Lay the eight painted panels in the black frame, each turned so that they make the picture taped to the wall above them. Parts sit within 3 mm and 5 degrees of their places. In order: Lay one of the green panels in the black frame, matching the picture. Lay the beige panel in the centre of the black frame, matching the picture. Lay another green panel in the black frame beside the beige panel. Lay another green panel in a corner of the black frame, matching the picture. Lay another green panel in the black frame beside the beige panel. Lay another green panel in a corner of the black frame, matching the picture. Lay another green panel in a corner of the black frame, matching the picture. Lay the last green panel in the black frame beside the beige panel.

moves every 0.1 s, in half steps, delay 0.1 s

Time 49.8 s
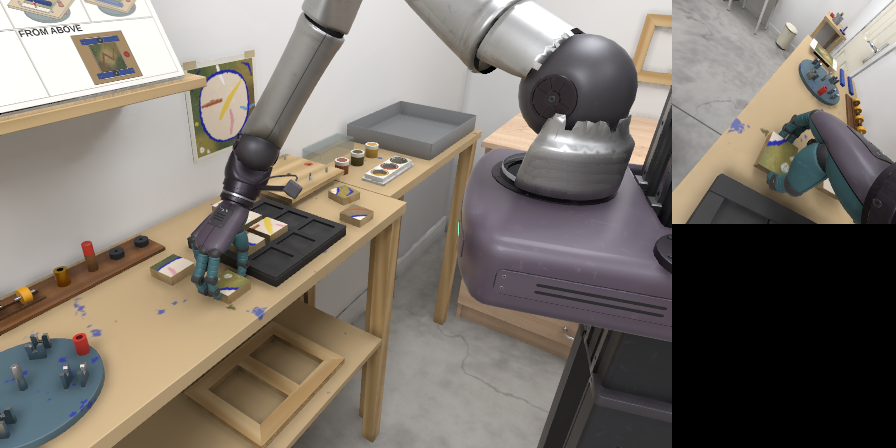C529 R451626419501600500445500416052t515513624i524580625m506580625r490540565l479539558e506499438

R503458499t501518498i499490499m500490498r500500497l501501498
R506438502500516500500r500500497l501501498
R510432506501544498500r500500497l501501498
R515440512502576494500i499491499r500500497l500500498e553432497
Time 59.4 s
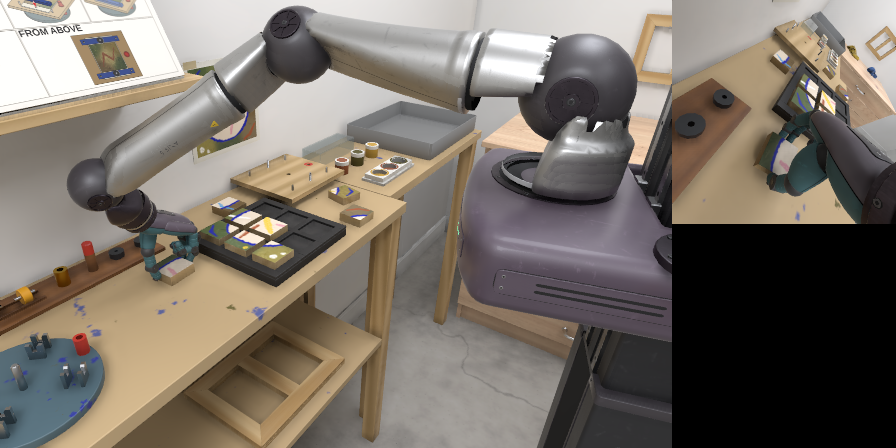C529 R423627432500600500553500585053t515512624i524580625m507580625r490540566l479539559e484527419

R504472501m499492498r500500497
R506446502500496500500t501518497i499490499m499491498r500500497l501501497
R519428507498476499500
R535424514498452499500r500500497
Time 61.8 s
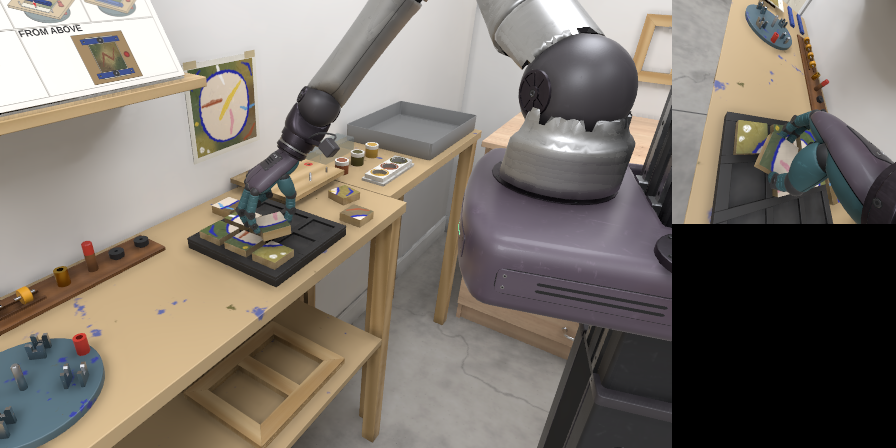C529 R469613450503600507413506451051t514514624i523579625m506580625r490543556l478542551e539488451

R566504523501424498500
R553508518501444498500
R534508511501466498500
hold
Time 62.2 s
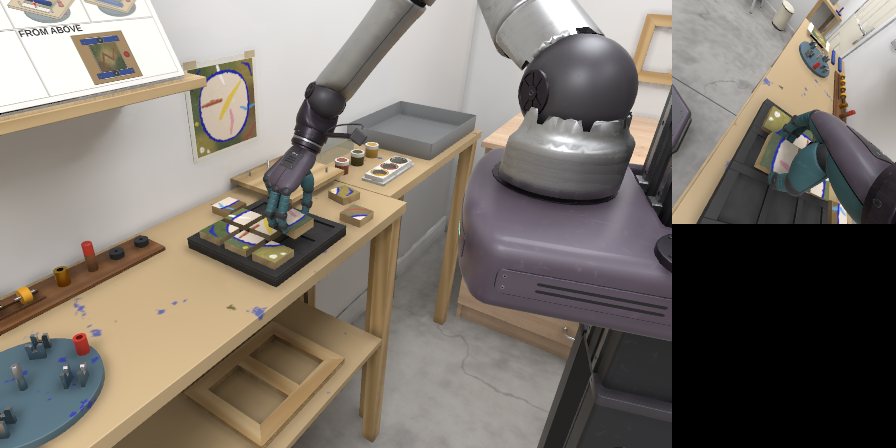C529 R478614454500600509440507421051t514514624i523579625m506580625r490543556l478542551e542490453

hold
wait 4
R501498496t502518498
hold
hold
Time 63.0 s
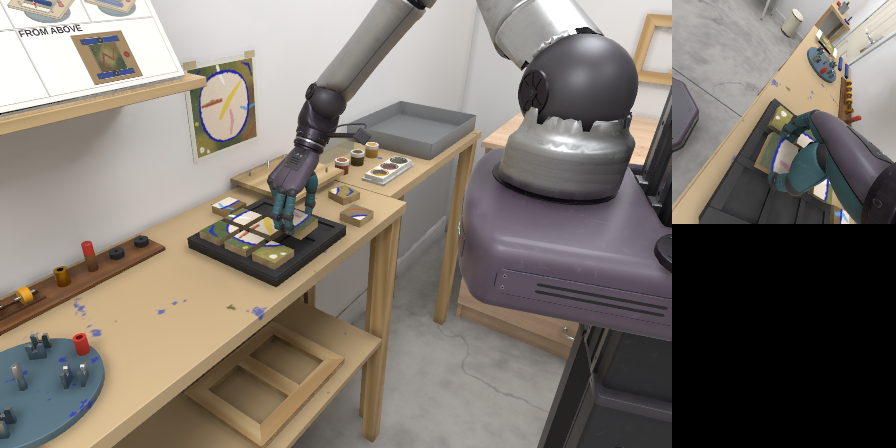C529 R480614454500600509443508418051t514514624i523579625m506580625r490543556l478542551e542491454

hold
R500514496
R500528496
R500536496
R501530498
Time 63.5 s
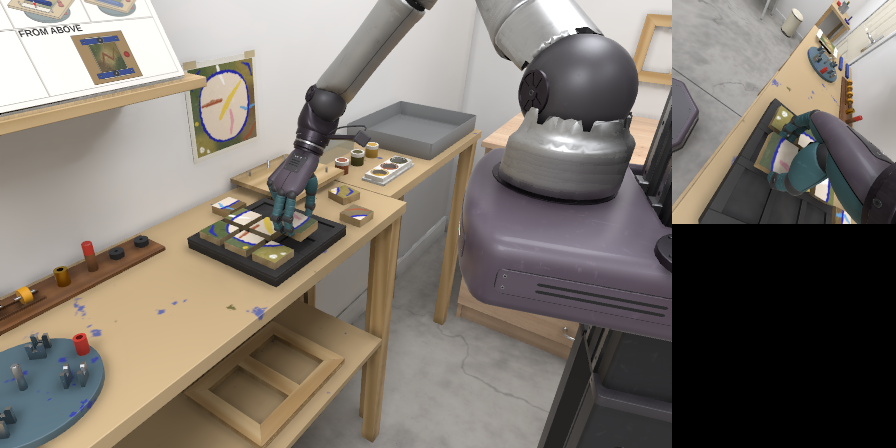C529 R480616454500600509443507418051t514514624i523579625m506580625r490543556l478542551e542492454

R503520497
R506510496
R504504495499500497500
R503502497498500495500
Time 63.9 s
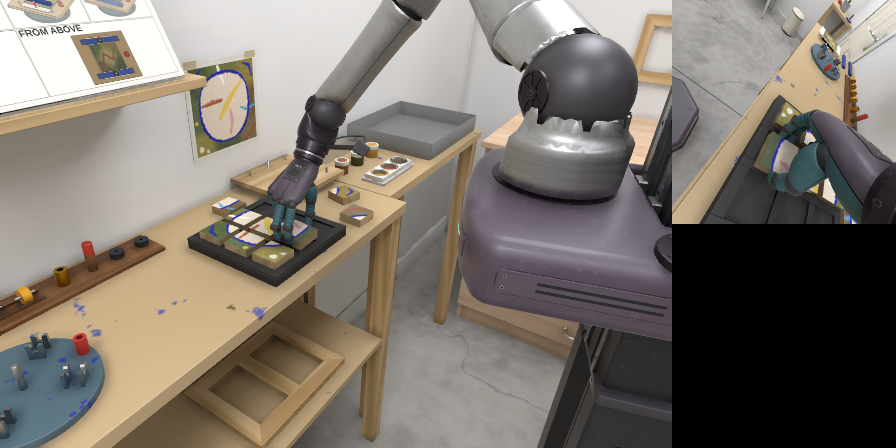C529 R480620454500600509443508418051t514514624i523579625m506580625r490543556l478542551e541495456

R500502500496500494500
R498502499496502494500
R498502499
R498500499499500497500
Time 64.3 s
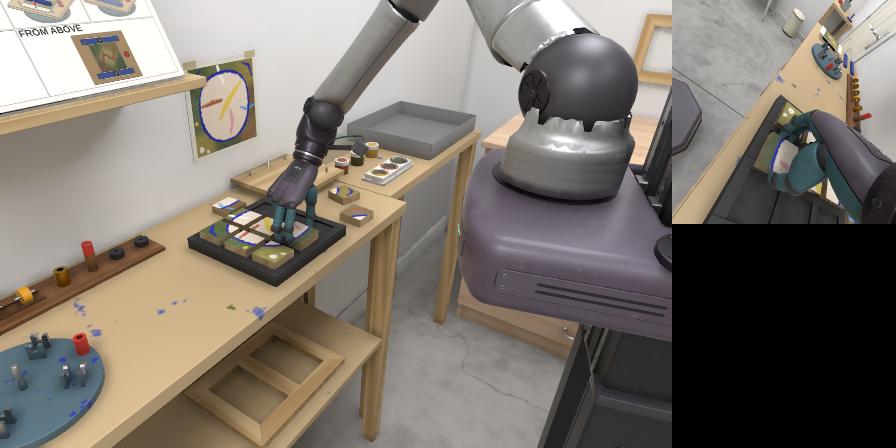C529 R480621454503600507443508418051t514514624i523579625m506580625r490543556l478542551e540496455

hold
hold
hold
Rt501514498i500493499m500494499
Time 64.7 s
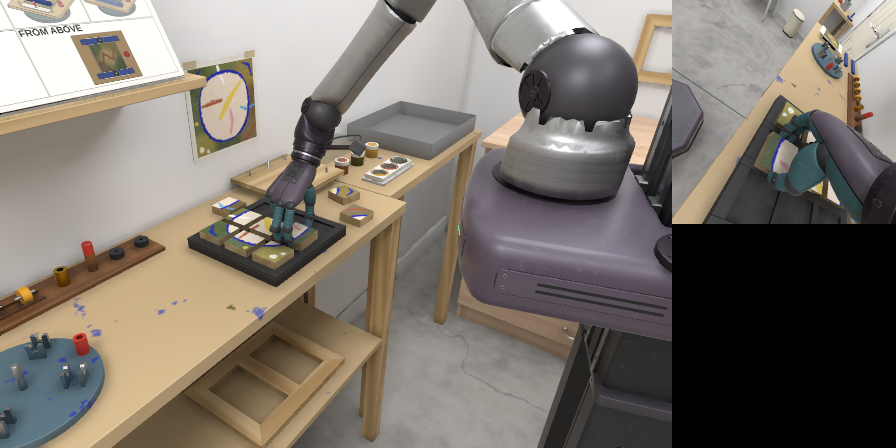C529 R480621454504600507444508418051t514514624i523579625m506580625r490543556l478542551e539496455

Rt500505500i500498500m500498500
Rt500499500i500501500m500501500
Rt500497500i500503500m500503500
Rt500496500i500504500m500504500
hold
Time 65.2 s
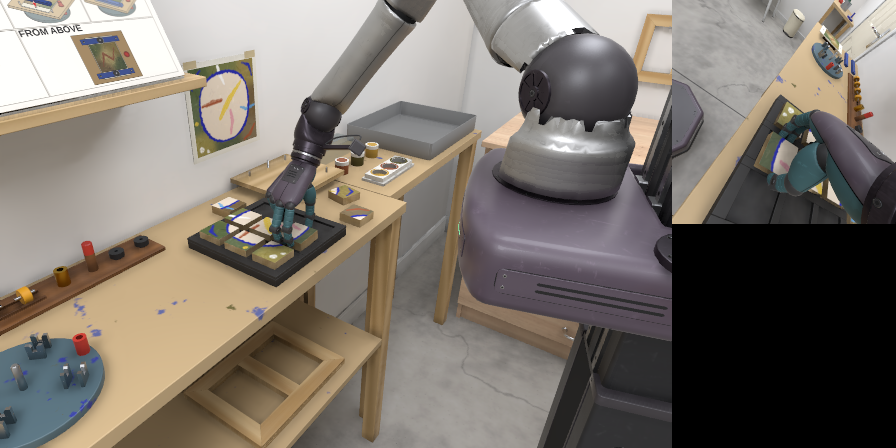C529 R480621454504600507444508418056t514511625i524582625m506582625r490543556l478542551e539496455

hold
hold
R503498499497500501500m500501500
R504496500489500506500
R506494502478500513500
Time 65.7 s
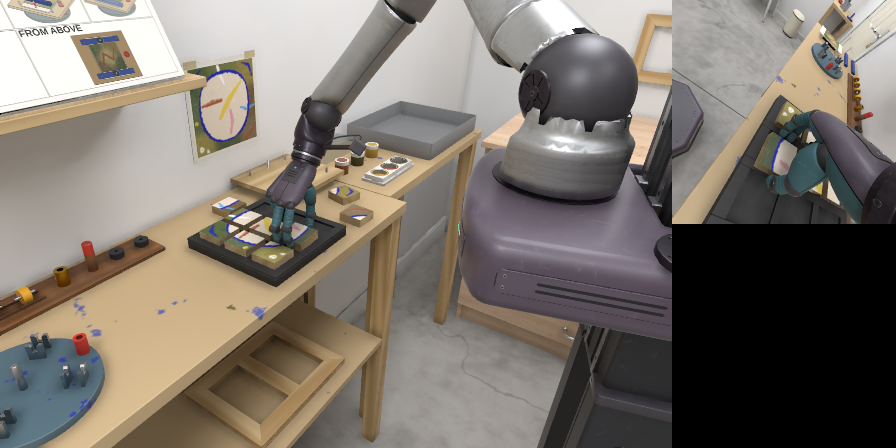C529 R480621454504600506444507418061t514509625i524584625m506584625r490543556l478542551e539496455

R507492505470498521500r500500503l500499503
R508490507467498524500t501500500r500499503
R502492501476498518500r500498507l501498506
R495494492r500499504l500499504
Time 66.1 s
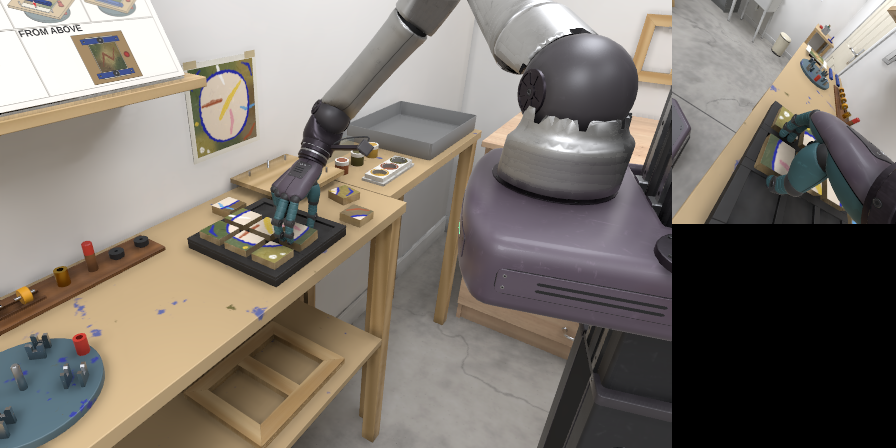C529 R480620454494599491444490418061t515508625i524584625m506585625r490542558l478541553e546503460

R488498482494500504500r500499503l500500503
R486500480r500500502l500500502
R491496484r500500502
R497488492501500498500r500500502
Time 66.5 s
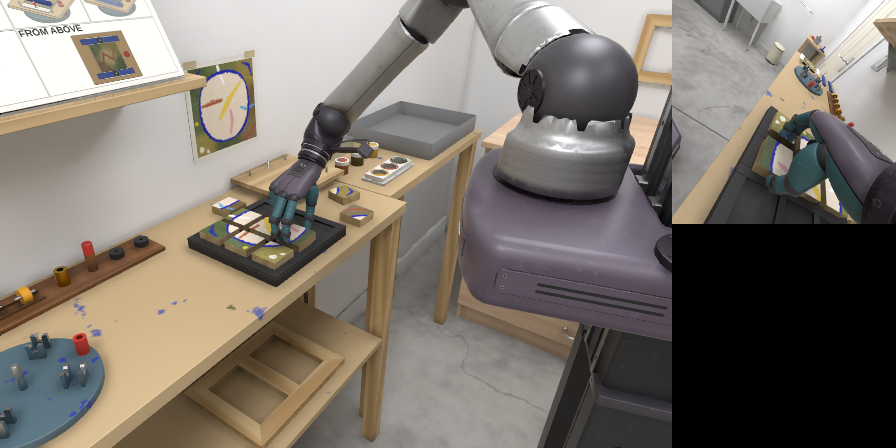C529 R478619452491599487445484418061t515508625i524584625m506585625r490541563l478540557e548506461

R501472498511500494500r500500502l501500501
R502460501520500486500t500501500
R502462501522500487500
Rr500500501l500499501
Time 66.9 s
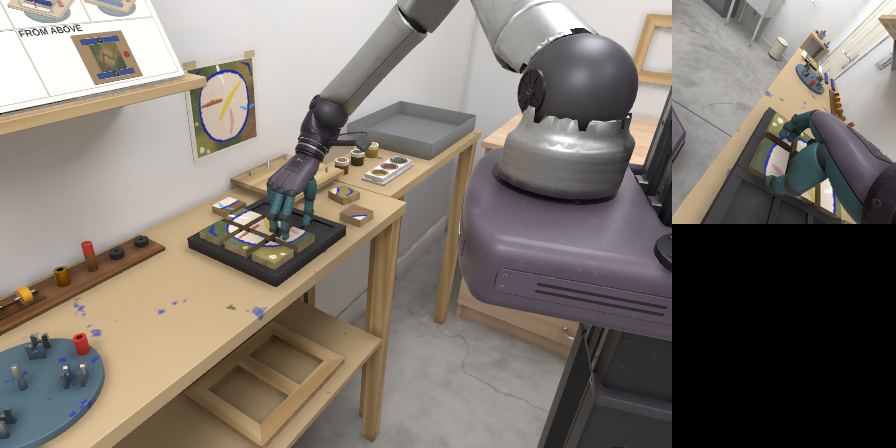C529 R478616452495600493444491417061t515508625i524584625m506585625r490541565l479540559e546501459

hold
hold
hold
hold
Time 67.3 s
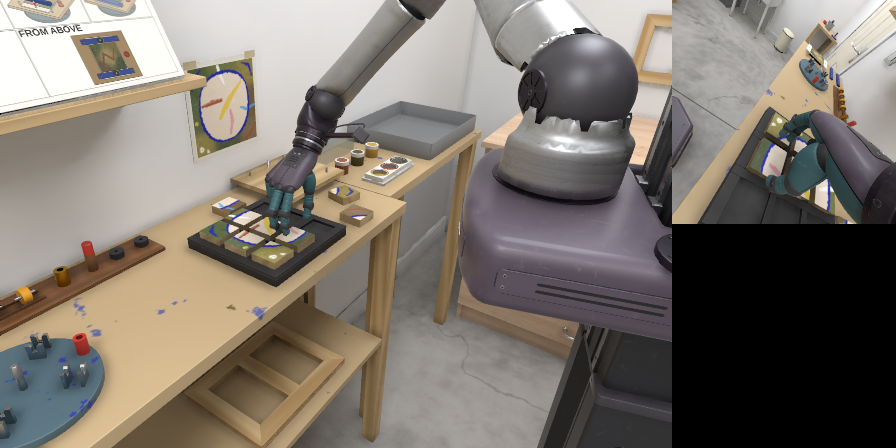C529 R478614452498600497444497417061t515509625i524584625m506585625r490541566l478539560e544496457

R521500519t500498500i500503500m500502500
R542500542
R570502574501502498500i500502500
R590502595501504498500
R605502611503506497500
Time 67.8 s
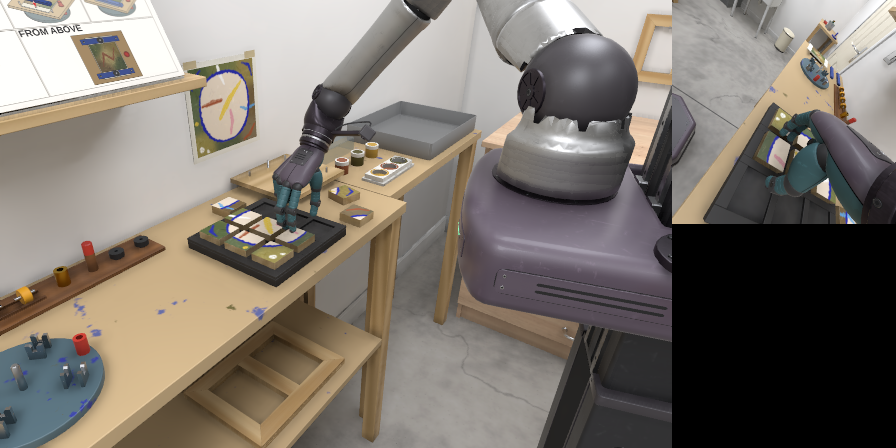C529 R483614457498600498444497417064t515507625i524587625m506586625r490541566l478539560e547496457

R611502618503506497500
R612504621503506497500
R607510612503506497500
R586524589
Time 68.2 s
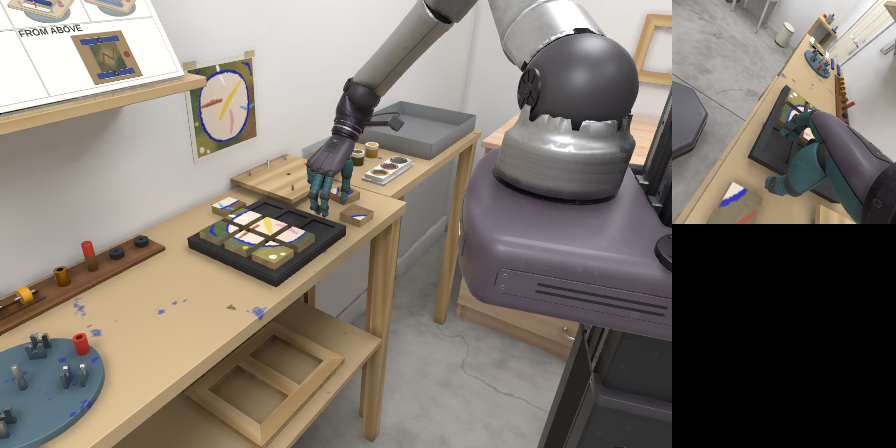C529 R499614475499600499441498419065t515507625i524587625m506586625r490541566l478539560e557499460

R559534559e512538513
R533532532e500532511
hold
hold
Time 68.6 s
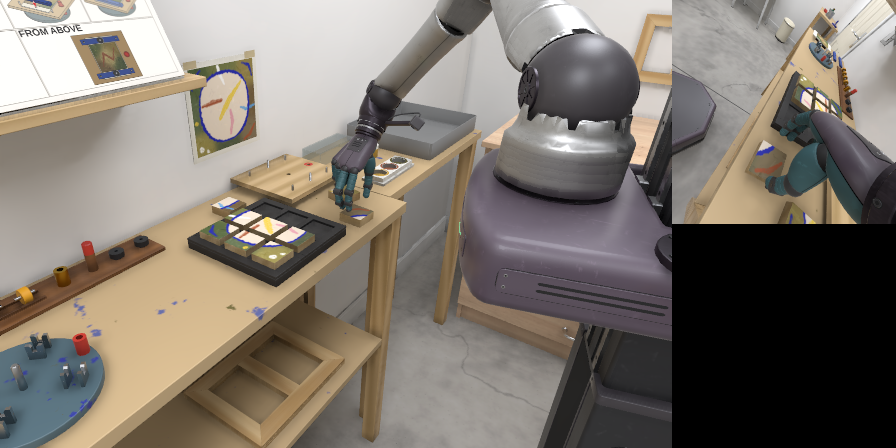C529 R510619487500600499440499420065t515507625i524587625m506586625r490541566l478539560e560505462

hold
hold
R501516498
R499532497
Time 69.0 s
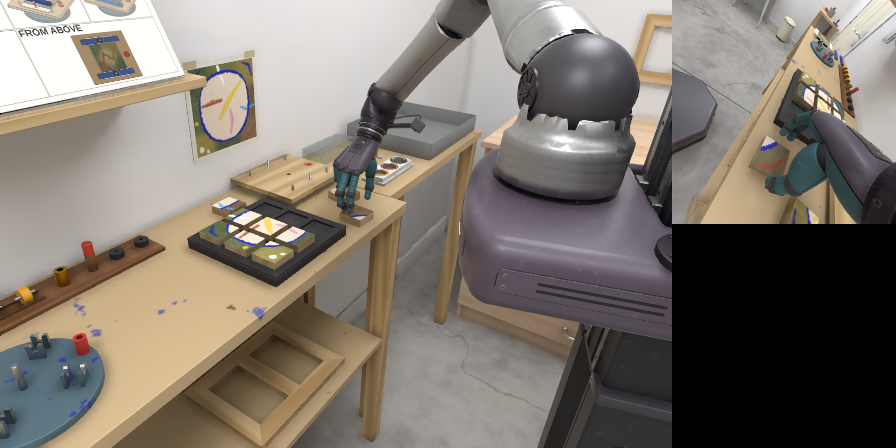C529 R511620488500600500440500420065t515507625i524587625m506587625r490541566l478539560e560506462

R499540497501500498500
R499534497
R501522496
hold
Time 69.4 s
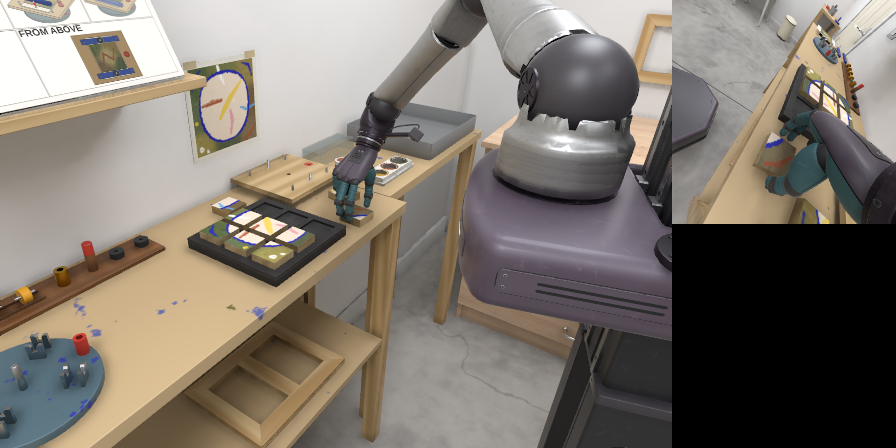C529 R511626488501600500440500420065t515507625i524587625m506587625r490541566l478539560e559510463

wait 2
R501498498
hold
Rt500504500i500495500m500495500
hold
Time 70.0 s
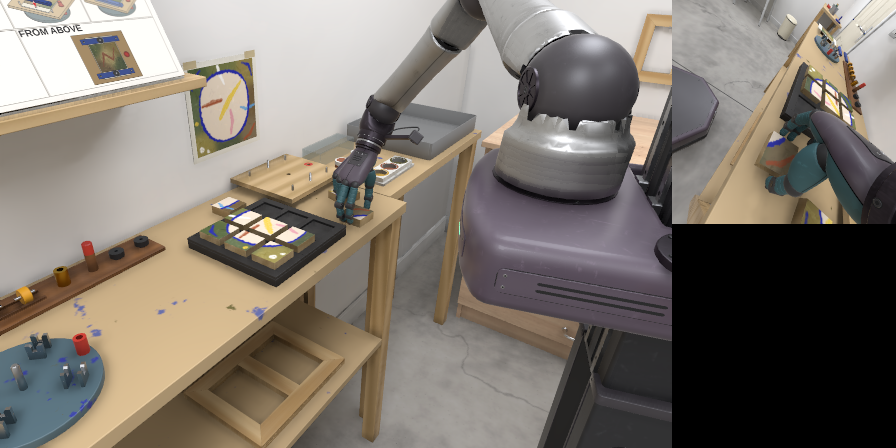C529 R511626488501600500440501420065t515507625i524587625m506586625r490541566l478539560e559511464

Rt500504500i500495500m500495500
Rt500504500i500495500m500495500
Rt500504500i500495500m500495500
Rt500499500i500495500m500495500
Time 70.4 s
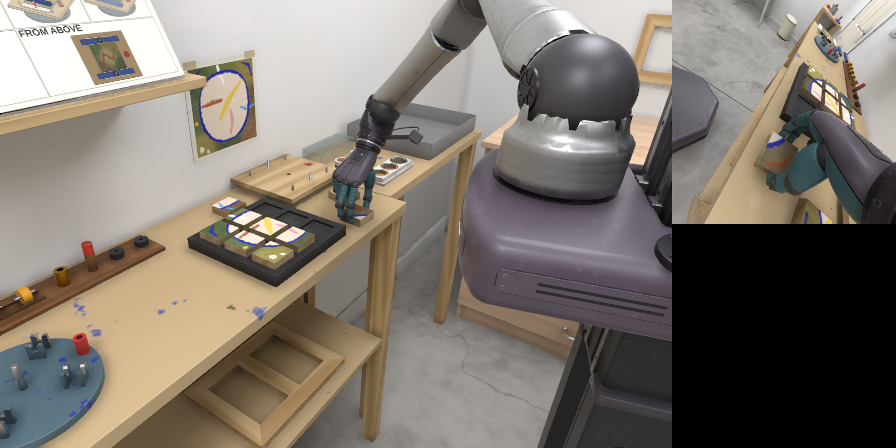C529 R511626488501600500440501420054t515511625i524580625m506580625r490541566l478539560e559511463

Rt500504500i500499500m500499500
Rt501512499i500497500m500497499r500500498l500501498
Rt501520497i499495499m500495498r500500497l501500497
Ri499493499m500493498l501501497
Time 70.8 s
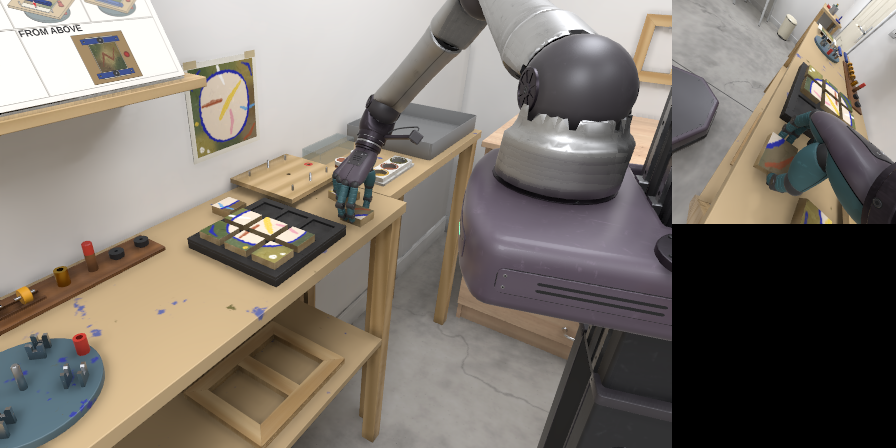C529 R511626488501600500440501420052t515512625i524579626m506579625r490541565l478539559e559511463

R501494498t501518498i499489499m500490498r500500497l501501497
R501470496m500489498r500500497
R498442495502504501500l500500498
R487424484501528503500r500500497l500500498
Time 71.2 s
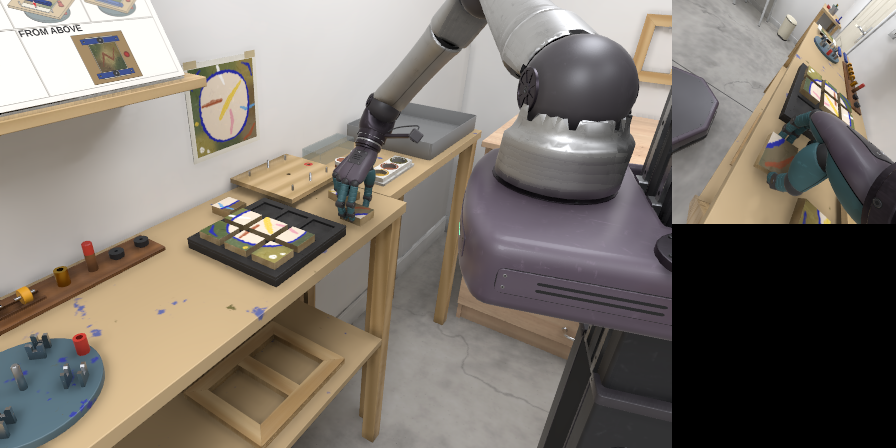C529 R511625488501600500440500420051t515513624i524578626m506578625r490541561l479540555e559510463

R475424471500556504500
R462442460500582504500t501519497i499491498m500491498r500501497l500501498
R456462453500598506500
R451478449500606506500
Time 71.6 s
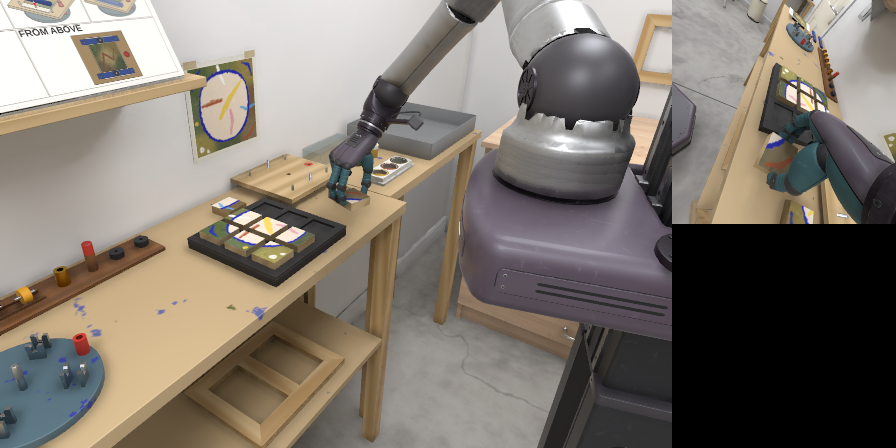C529 R506614484499600501420500440051t515512624i524578625m506578625r490541558l479541553e564498459

R451490449502610507500r499501498l500501498
R451494449502612505500
R452498447503612503500
R451500444503608503500
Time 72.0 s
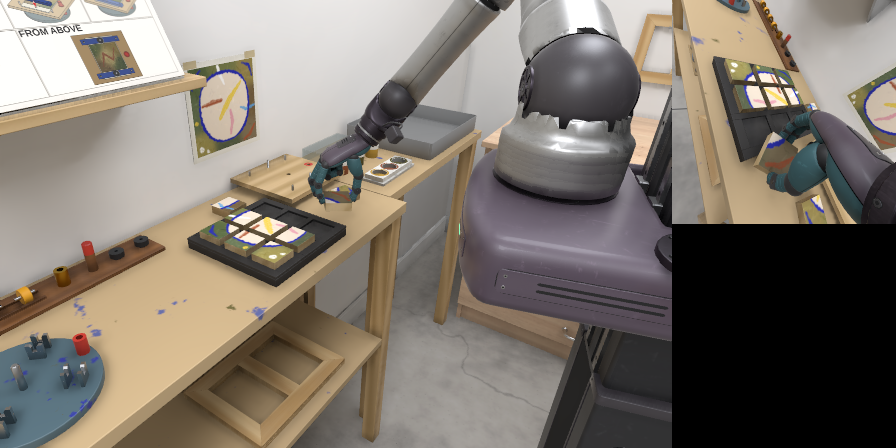C529 R498613477497600503400497495051t515512624i524578625m506578625r490542556l478542551e572491455

R452502443504600501500
R457504451504584501500e560622532
R465506463504564501500e531610529
R477506476504540501500
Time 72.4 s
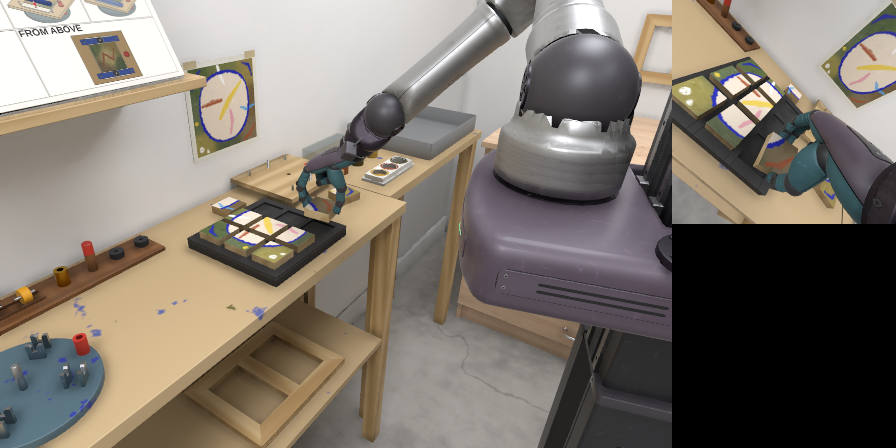C529 R490613469498600505411496545051t515512624i524578625m506578625r490542556l478542551e583503458

R488502487502522501500
R496500494
hold
hold
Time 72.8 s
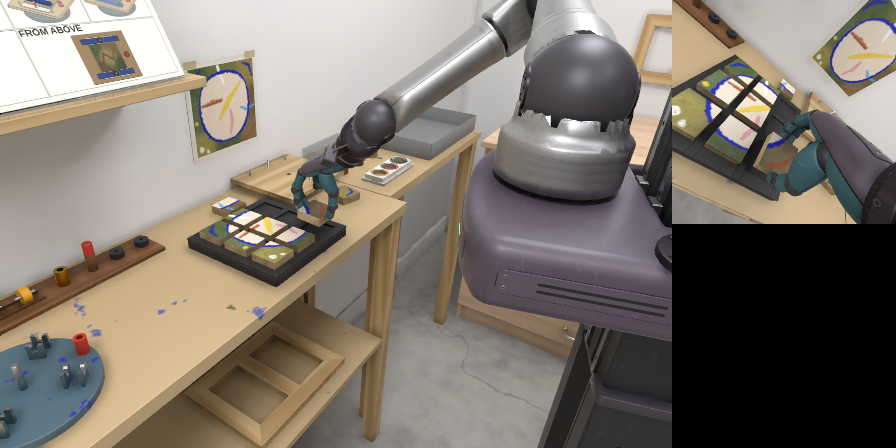C529 R488614467498600506418495556051t515512624i524578625m506578625r490542556l478542551e585512461

hold
R500516500504500500500
R500532500507498498500
R500538500
R501532498
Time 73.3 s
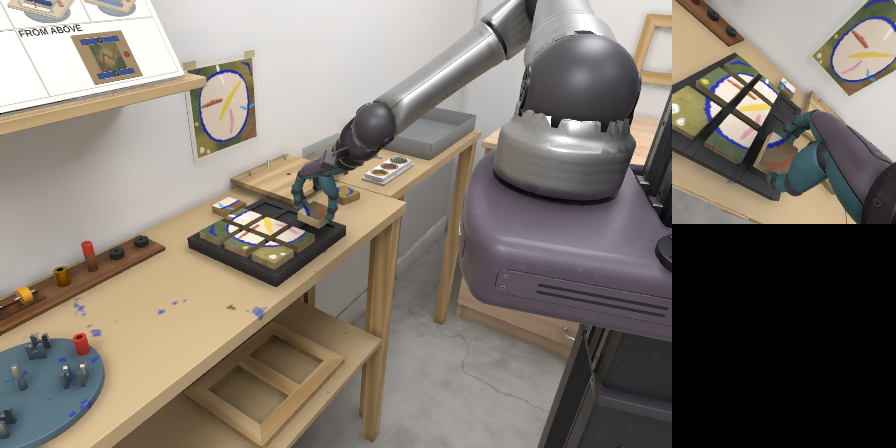C529 R488616467499600508418494556051t515512624i524578625m506578625r490542556l478542551e584514461

R500520494
R502512490500500500500
R501510492494500498500e493504502
R501510498488500498500e491490501
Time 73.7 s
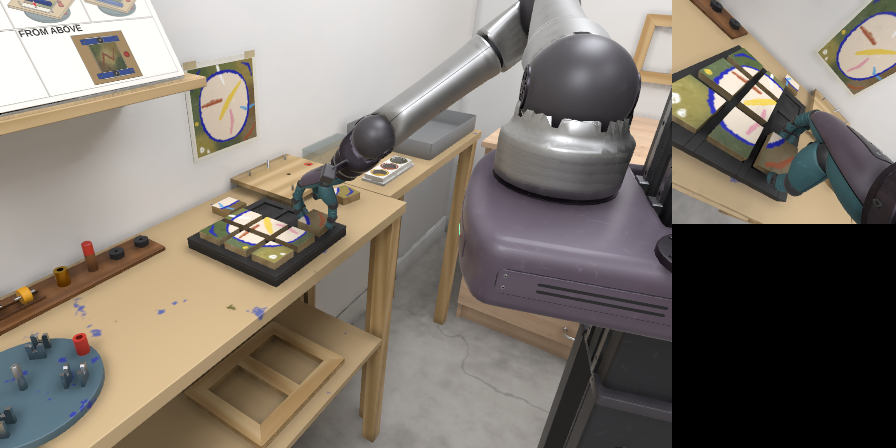C529 R488620467499600509417494556051t515512624i524578625m506578625r490542556l478542551e584519462

R499510502486500497500e487486501
R500506504
hold
hold
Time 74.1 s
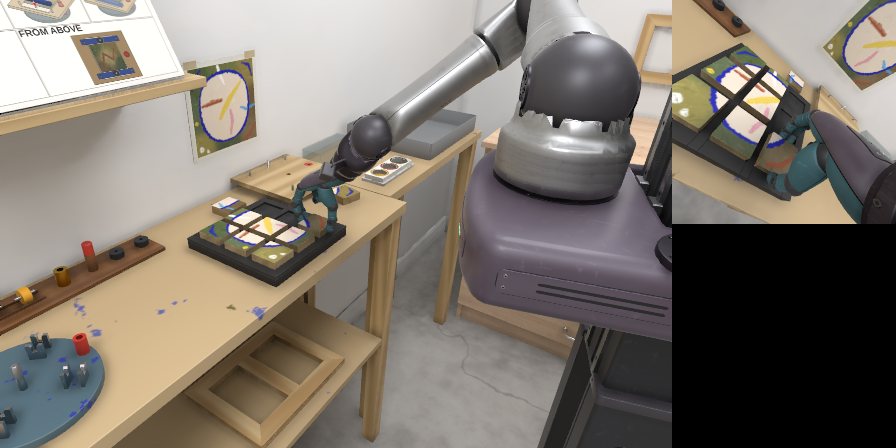C529 R488622467500600503417499556051t515512624i524578625m506578625r490542556l478542551e582517463

R500500500498500499500
hold
hold
hold
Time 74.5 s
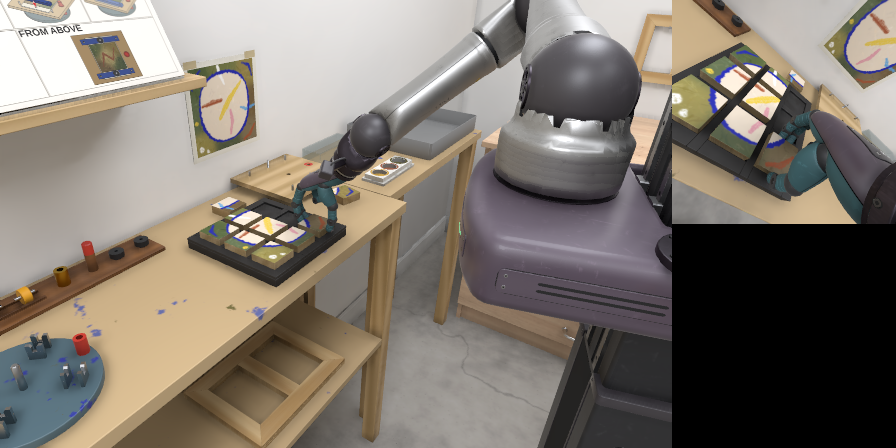C529 R488622467501600502417500556051t515512624i524578625m506578625r490542556l478542551e581516463

Rt501514499i500494500m500493499r500501500
Rt500505500i500498500m500498500
Rt500499500i500501500m500501500r500499500
Rt500497500i500503500m500503500r500499500
Rt500495500i500505500m500505500
Rt500494500i500507500m500508500r500500503l500498504
Rt500497500m500506500r500499504l500499503
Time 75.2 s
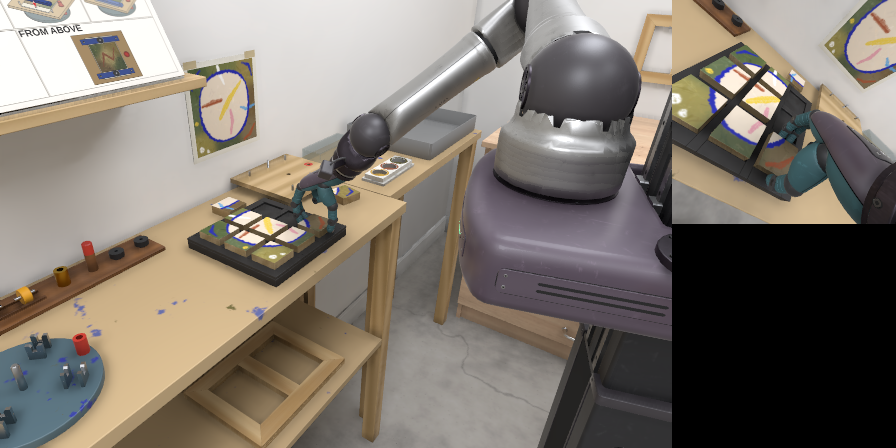C529 R488622467501600502417500556057t515509624i524582625m506581625r490541556l478542551e581516463

Rm500503500r500499507l501498506
R501496498t500501500l501499503
R503478503500504500500r500500503l500500503
R506458513500510500500r500500502l500500502
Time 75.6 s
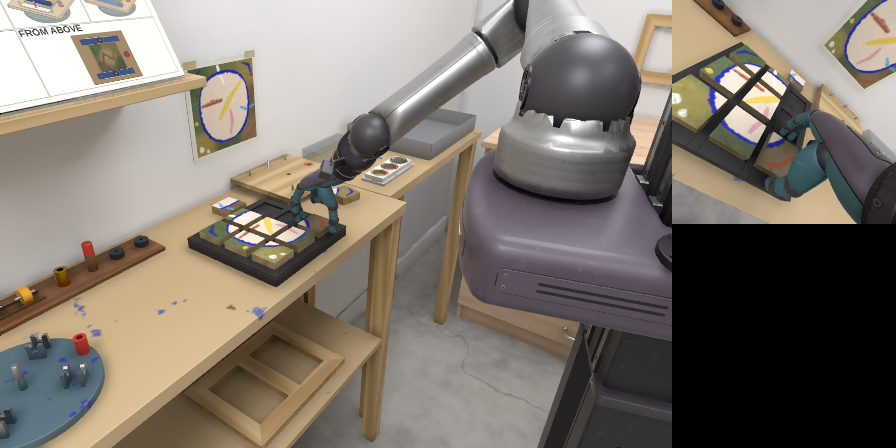C529 R488622467501600502417500556066t515506624i524587625m506587625r490540563l479540556e581516463

R513452537500528500500r500500502
R522460560502548501500r500500502e509482493
R528476577500570500500r500500502l500500501e511508500
R529488584499582502500e502526505
